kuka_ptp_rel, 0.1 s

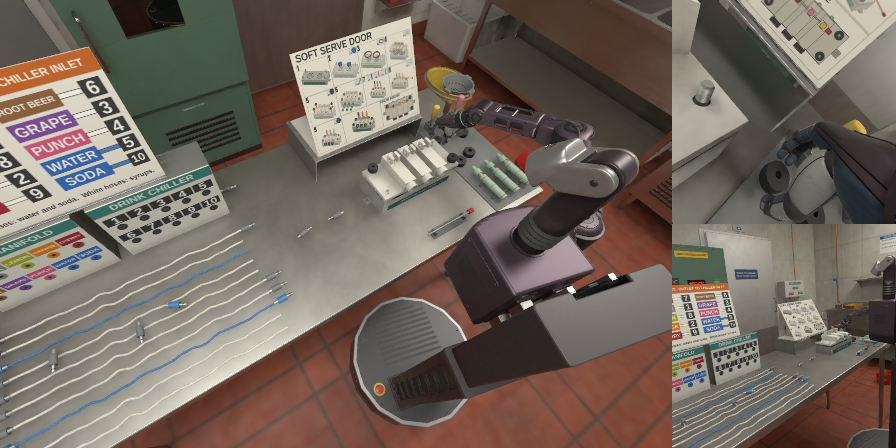R joints 88 45 -105 74 89 -36 7, 625 -217 855, 0 0 -100, 91 42 0, 42, tips 13 12 104, 20 66 105, 5 67 105, -8 34 55, -18 33 49. Torso joints 613. Base. Camera -108 435 1703, 48 -18 -86, -29 -96 4

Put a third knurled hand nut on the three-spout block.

PTP_REL {A1 -0.04, A2 0.08, A3 -0.03, A4 0.12, A5 -0.10, A6 0.07, A7 0.08}
GRIP(42.1)
